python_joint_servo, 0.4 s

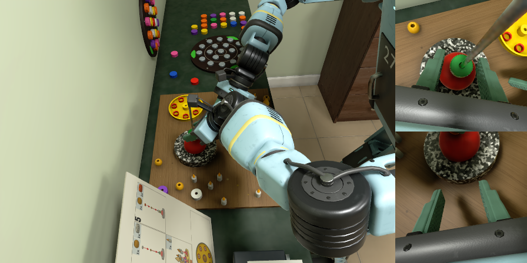R joints 83 44 -92 112 -139 42 38, 502 -91 888, 49 48 -73, 71 -71 1, 48. L joints 101 17 -106 92 42 -49 -111, 577 -27 923, 59 -34 -74, -50 -87 0, 44. Torso joints 475. Base. Camera 498 485 1535, 8 -64 -77, -100 -3 -8
right.servo_j([1.446, 0.773, -1.601, 1.954, -2.429, 0.741, 0.668])
right.gripper.move(0.048)
left.servo_j([1.765, 0.294, -1.855, 1.609, 0.728, -0.849, -1.936])
left.gripper.move(0.044)
torso.move(0.475)
base.move(0.000, 0.000, 0.000)

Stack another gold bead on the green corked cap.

right.servo_j([1.446, 0.773, -1.601, 1.952, -2.428, 0.740, 0.667])
left.servo_j([1.798, 0.433, -1.862, 1.751, 0.708, -0.852, -1.938])
